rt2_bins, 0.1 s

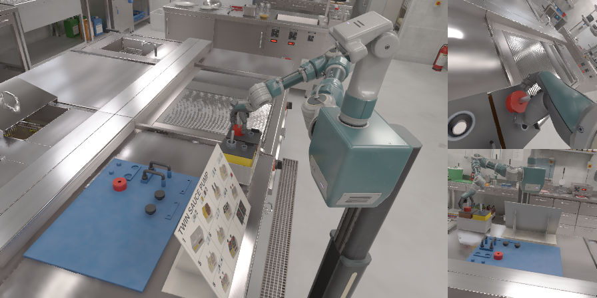R 237 -526 173, -1 1 -100, 37 -93 -1, 61, tips 15 9 124, 24 85 125, 7 85 125, -10 40 66, -21 39 60. Base. Camera 475 683 892, -12 -82 -57, -99 9 8

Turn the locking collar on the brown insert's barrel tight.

0 127 129 128 128 128 161 93 128 128 128 128 128 128 128 128 128 128 128 128 128 128 128 128 128 128
